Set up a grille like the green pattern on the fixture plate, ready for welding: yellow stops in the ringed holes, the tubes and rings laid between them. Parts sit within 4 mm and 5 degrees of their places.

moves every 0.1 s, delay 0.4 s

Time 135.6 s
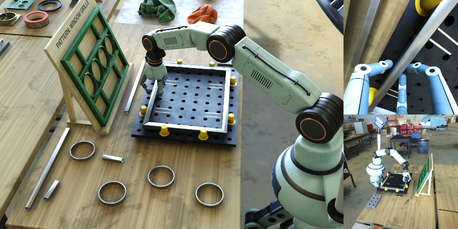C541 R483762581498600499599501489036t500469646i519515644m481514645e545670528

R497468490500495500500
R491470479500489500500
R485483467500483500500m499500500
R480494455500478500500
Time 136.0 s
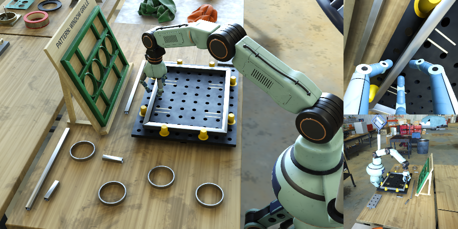C541 R483758581498600499599501489041t500471647i524515646m476514646e545668527

R477498447500474500500
R476499443500471500500
R475500442500470500500
R475500442500471500500
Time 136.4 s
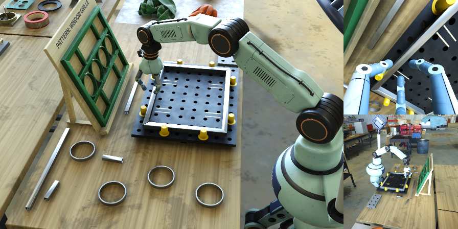C541 R477748567498600499599502513041t500471647i524515646m475514647e545658519

R475500443500472500500
R476500444500472500500
R475500443500471500500
R476500444500471500500
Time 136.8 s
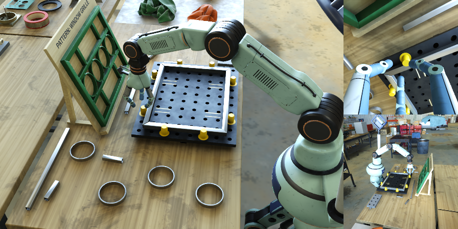C541 R466748541499600499584501555042t500471647i524515646m475514647e540655506

R476500445500472500500
R479503452500476500500
R482510459499480500500
R487519472499486500500
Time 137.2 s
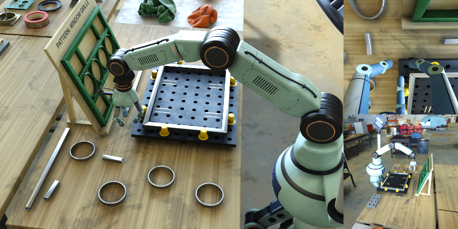C541 R457748520499600500558501582042t500471647i524515646m475514647e536655497

R493529484500492500500
R497531493500496501500
R499524497
R500514500
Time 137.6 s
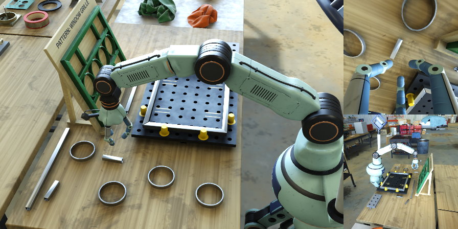C541 R448752499500600500525500597042t500471647i524515646m475514647e530663486

R500506500
hold
hold
hold
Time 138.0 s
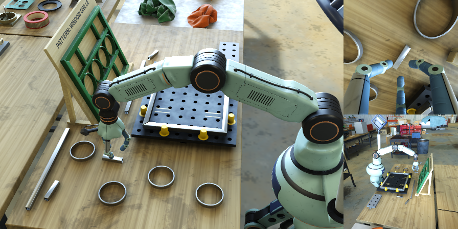C541 R447762497500600500521500598042t500471647i524515646m475514647e528667486

R499505501
R498511502
R498515501500501499500
R499515501
R500514500500500500500
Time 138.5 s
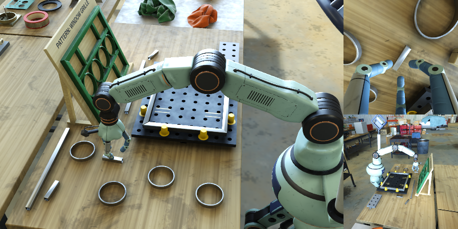C541 R447763497499600500522500598042t500471647i524515646m475514647e527668486

R500510500
R500506500
R500502500
hold
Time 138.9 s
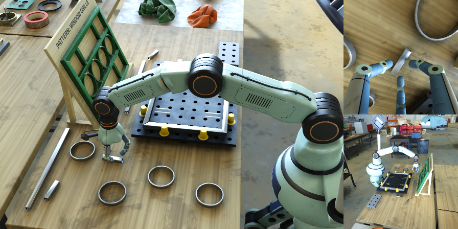C541 R447769497500600500522500597042t500471647i524515646m475514647e526672486

hold
Rt500512500i491494500m510494500
hold
Rt500512500i490494500m511494500
